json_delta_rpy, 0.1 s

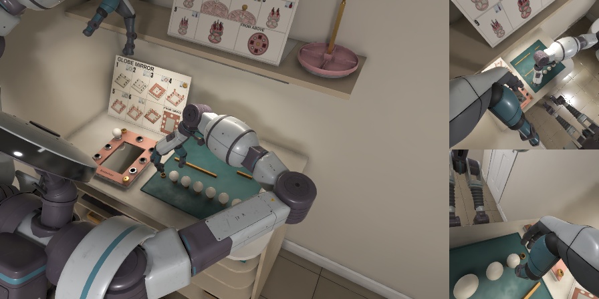R 587 6 99, 1 1 -100, -59 81 0, 54, tips 21 21 153, 33 95 154, 9 95 154. L 574 153 588, -68 0 -74, -71 27 65, 119, tips 21 14 152, 30 -130 154, 6 -130 154. Base. Camera -89 -512 1017, 65 28 -70, 42 -91 3

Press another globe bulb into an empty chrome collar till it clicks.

{"right": {"position": {"x": -0.8, "y": -3.1, "z": -3.2}, "grip": 0.46}}
